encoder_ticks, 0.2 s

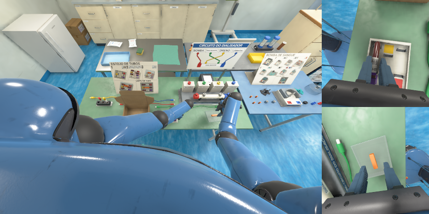R joints 11 29 61 0 -91 -119, 599 -314 915, 0 0 -100, -95 -31 0, 40. L joints -31 35 32 -12 -96 -42, 457 45 847, -30 43 -85, 94 30 -17, 20. Torso joints 806. Base. Camera 92 20 1714, 45 15 -88, 31 -95 0
2170,2382,2745,2048,1016,696,40,1695,2449,2410,1906,955,1571,20,806,0,0,2048

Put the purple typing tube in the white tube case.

2170,2382,2745,2048,1016,696,40,1695,2448,2411,1906,955,1571,30,806,0,0,2048
